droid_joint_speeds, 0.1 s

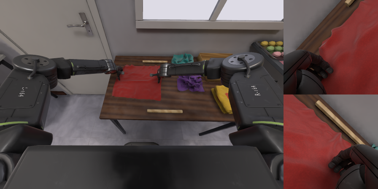R joints 87 27 -121 83 45 -48 90, 616 -129 775, 1 0 -100, 100 -7 1, 58, tips 12 4 104, 17 74 105, 3 75 105, -10 75 102, -23 76 91. L joints 86 31 -120 75 55 -33 65, 644 169 775, 0 0 -100, -99 14 0, 58, tips 12 -4 105, 18 -75 105, 3 -75 105, -11 -75 102, -23 -76 91. Torso joints 678. Base. Head 0 58. Camera 124 0 1333, 53 0 -85, 0 -100 0

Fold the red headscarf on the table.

[-0.02, -0.01, 0.00, -0.02, -0.01, 0.01, 0.00, 0.28, 0.000, 0.000, 0.000, 0.000, 0.000, 0.000, 0.000, 0.000, 0.000, 0.000, 0.000, 0.000, 0.000, 0.000, 0.000, -0.03, -0.02, 0.00, -0.04, -0.01, 0.02, 0.00, 0.27, 0.000, 0.000, 0.000, 0.000, 0.000, 0.000, 0.000, 0.000, 0.000, 0.000, 0.000, 0.000, 0.000, 0.000, 0.000, 0.000, 0.000, 0.000, 0.00, 0.00, 0.00]
